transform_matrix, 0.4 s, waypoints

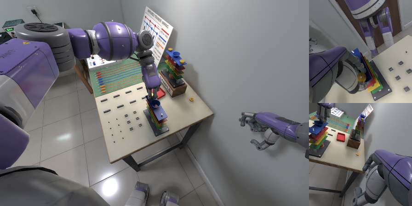R 327 -247 202, -7 16 -98, 91 42 0, 30, tips 16 16 107, 16 78 108, 6 44 74, -10 40 66. L 436 139 168, 0 1 -100, 76 65 1, 21, tips 14 -28 124, 25 -63 126, 7 -65 126, -10 -42 57. Base. Camera 93 20 605, 56 16 -82, 27 -96 0
right matrix: -0.418 0.906 -0.071 0.327 0.892 0.424 0.160 -0.247 0.175 0.004 -0.985 0.202; gripper: 0.030; thumb: 0.016 0.016 0.107; index: 0.016 0.078 0.108; middle: 0.006 0.044 0.074; ring: -0.010 0.040 0.066
left matrix: -0.646 0.763 0.000 0.436 0.763 0.646 0.015 0.139 0.011 0.010 -1.000 0.168; gripper: 0.021; thumb: 0.014 -0.028 0.124; index: 0.025 -0.063 0.126; middle: 0.007 -0.065 0.126; ring: -0.010 -0.042 0.057
base: 0.000 0.000 0.000

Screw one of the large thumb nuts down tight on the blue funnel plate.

right matrix: -0.418 0.906 -0.071 0.327 0.892 0.424 0.159 -0.247 0.174 0.004 -0.985 0.202; thumb: 0.015 0.016 0.107
left matrix: -1.000 -0.024 -0.001 0.438 -0.024 1.000 0.011 0.138 0.001 0.011 -1.000 0.169; gripper: 0.029; thumb: 0.015 -0.026 0.124; index: 0.024 -0.070 0.125; middle: 0.007 -0.069 0.124; ring: -0.010 -0.041 0.062
